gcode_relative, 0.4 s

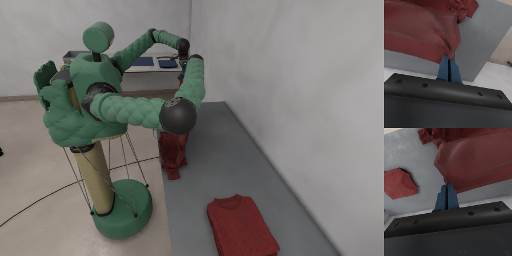R 582 -173 1295, 6 0 -100, 0 100 0, 3. L 583 191 1297, 6 0 -100, -1 100 0, 3. Base. Camera 317 -1151 1814, 21 79 -58, 98 -21 5

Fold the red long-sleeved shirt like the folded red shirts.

T1 G91 G1 X52.7 Y0.1 Z-52.8 A-0.1 B-2.0 C0.1 S2.7
T2 G91 G1 X52.4 Y0.0 Z-53.4 A-0.1 B-2.1 C-0.2 S1.8
